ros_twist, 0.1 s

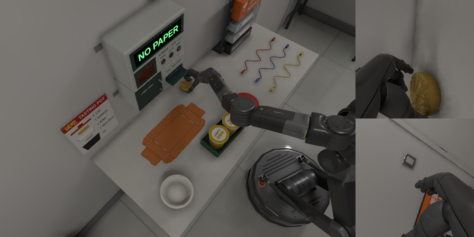R 508 -93 624, 69 72 1, 71 -68 -18, 96, tips 15 -12 123, 21 106 124, 4 106 125, -13 107 122, -28 104 102. L 685 470 28, 14 55 -82, -97 24 0, 63, tips 15 6 124, 15 -100 125, 6 -43 74, -10 -40 66, -22 -40 59. Base. Camera -75 881 1124, 46 -21 -87, -42 -91 0

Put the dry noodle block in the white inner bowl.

right_twist: {linear: {x: 0.000, y: 0.000, z: 0.000}, angular: {x: 0.00, y: 0.00, z: 0.00}}
right_gripper: {position: 0.096}
right_thumb: {thumb_x: 0.000, thumb_y: 0.000, thumb_z: 0.000}
right_index: {index_x: 0.000, index_y: 0.000, index_z: 0.000}
right_middle: {middle_x: 0.000, middle_y: 0.000, middle_z: 0.000}
right_ring: {ring_x: 0.000, ring_y: 0.000, ring_z: 0.000}
right_little: {little_x: 0.000, little_y: 0.000, little_z: 0.000}
left_twist: {linear: {x: 0.004, y: -0.002, z: -0.004}, angular: {x: 0.00, y: 0.00, z: 0.00}}
left_gripper: {position: 0.056}
left_thumb: {thumb_x: 0.000, thumb_y: -0.025, thumb_z: 0.000}
left_index: {index_x: 0.000, index_y: 0.025, index_z: 0.000}
left_middle: {middle_x: 0.000, middle_y: 0.000, middle_z: 0.000}
left_ring: {ring_x: 0.000, ring_y: 0.000, ring_z: 0.000}
left_little: {little_x: 0.000, little_y: 0.000, little_z: 0.000}
cmd_vel: {linear: {x: 0.000, y: 0.000}, angular: {z: 0.00}}
